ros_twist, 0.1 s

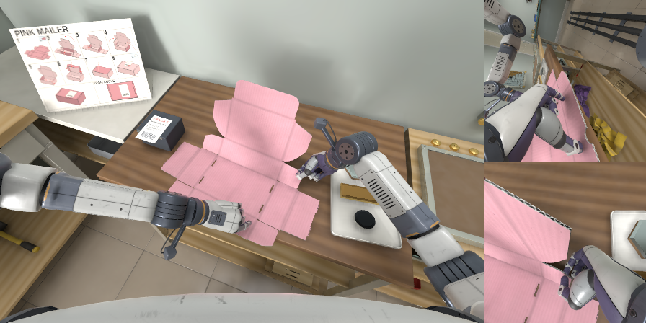R 507 -173 32, -24 67 -70, 72 -36 -60, 0, tips 18 37 106, 20 51 107, 6 44 74, -10 40 66, -21 39 59. L 378 28 15, 50 -19 -85, 34 94 -1, 65, tips 16 10 122, 16 -96 126, 6 -44 74, -10 -40 66, -21 -39 60. Base. Head 0 55. Camera 120 1 657, 58 0 -81, 0 -100 0

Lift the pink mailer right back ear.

right_twist: {linear: {x: 0.126, y: -0.004, z: -0.003}, angular: {x: 0.00, y: 0.00, z: 0.54}}
right_gripper: {position: 0.000}
right_thumb: {thumb_x: 0.006, thumb_y: 0.025, thumb_z: -0.018}
right_index: {index_x: 0.004, index_y: -0.021, index_z: -0.016}
right_middle: {middle_x: 0.000, middle_y: 0.000, middle_z: 0.000}
right_ring: {ring_x: 0.000, ring_y: 0.000, ring_z: 0.000}
right_little: {little_x: 0.000, little_y: 0.000, little_z: 0.000}
left_twist: {linear: {x: 0.024, y: -0.084, z: 0.003}, angular: {x: 0.02, y: 0.00, z: 0.53}}
left_gripper: {position: 0.061}
left_thumb: {thumb_x: 0.000, thumb_y: 0.000, thumb_z: 0.000}
left_index: {index_x: 0.000, index_y: 0.000, index_z: 0.000}
left_middle: {middle_x: 0.000, middle_y: 0.000, middle_z: 0.000}
left_ring: {ring_x: 0.000, ring_y: 0.000, ring_z: 0.000}
left_little: {little_x: 0.000, little_y: 0.000, little_z: 0.000}
cmd_vel: {linear: {x: 0.000, y: 0.000}, angular: {z: 0.00}}
head: {pan: 0.00, tilt: 0.00}
